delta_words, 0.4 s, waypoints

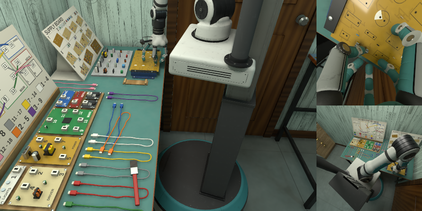R 4 628 1207, -1 100 -7, 37 7 92, 36, tips 0 -27 147, 74 -24 147, 17 23 147, -14 18 147, -22 -7 147. Base. Camera 1461, 1 62 78, 100 -1 0

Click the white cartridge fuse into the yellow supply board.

R right 1 down 3 tipaway 0 open 3t500495501i500500500m500500500r501500500l500500499 B500500500
